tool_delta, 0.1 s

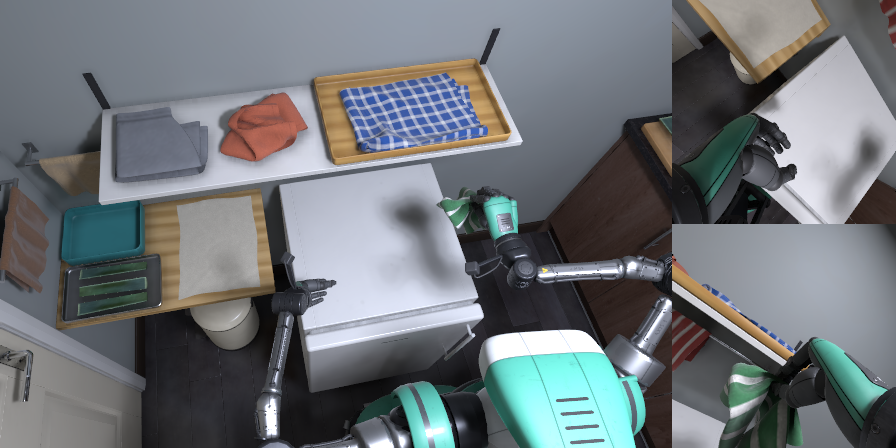R 377 954 581, -14 64 76, -12 -77 63, 1, tips 16 34 125, 21 51 126, 4 51 126, -13 47 122, -28 49 109. L 22 1184 449, 78 49 38, 60 -76 -25, 24, tips 15 -27 124, 21 -66 125, 4 -66 125, -12 -67 121, -27 -69 109. Base. Camera 1360, 4 88 47, 100 -4 0

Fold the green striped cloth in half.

R501498503501500500499t500513496i499492497m500497499r500500500l500500500 L500500500i500499501m500500500r500500500l500500500 B500500500
